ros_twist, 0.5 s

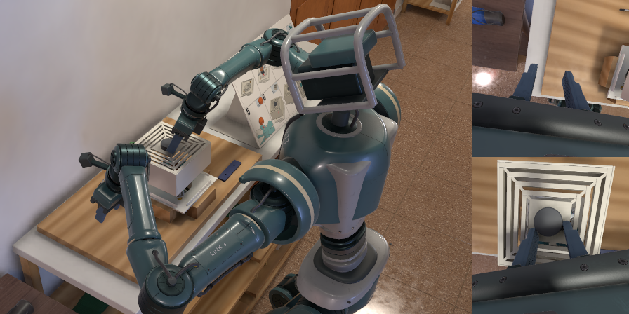R 441 75 212, 36 14 -92, 37 -93 1, 39. L 389 373 224, 37 1 -93, 6 -100 1, 40. Base. Camera -382 1054 1220, 42 -65 -63, -81 -58 6

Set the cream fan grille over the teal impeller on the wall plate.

right_twist: {linear: {x: -0.001, y: 0.000, z: -0.059}, angular: {x: 0.00, y: -0.01, z: 0.00}}
right_gripper: {position: 0.033}
left_twist: {linear: {x: 0.000, y: 0.000, z: 0.000}, angular: {x: 0.00, y: 0.00, z: 0.00}}
left_gripper: {position: 0.040}
cmd_vel: {linear: {x: 0.000, y: 0.000}, angular: {z: 0.000}}
